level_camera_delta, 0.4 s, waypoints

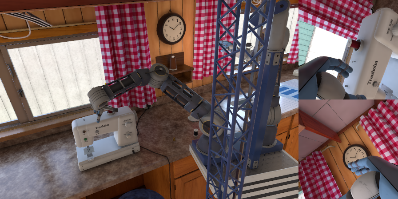R 431 249 1254, -99 -9 -8, -4 -41 91, 81, tips 13 -10 103, 18 89 104, 3 90 105, -11 90 102. L -307 490 874, -32 94 9, 12 14 -98, 49, tips 13 -8 104, 20 -70 105, 5 -70 106, -9 -34 56. Camera 833, -3 42 90, 100 8 0

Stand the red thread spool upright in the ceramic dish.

R500500500500500500500 L548483634484530503500t500500500i500500500m500500500r500500500
